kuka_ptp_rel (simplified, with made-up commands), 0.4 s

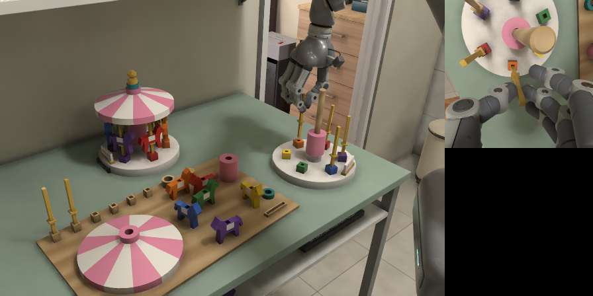R joints 50 44 -12 81 0 69 -133, 425 -517 169, 10 10 -99, 70 70 14, 3, tips 0 -14 175, 30 22 178, 0 13 177, -30 22 178. Torso joints 830. Base. Camera 273 569 635, 29 -82 -50, -94 -34 1

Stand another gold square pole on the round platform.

PTP_REL {A1 0.15, A2 0.85, A3 -0.01, A4 -0.29, A5 0.41, A6 -0.13, A7 0.71}
GRIP(0.0)
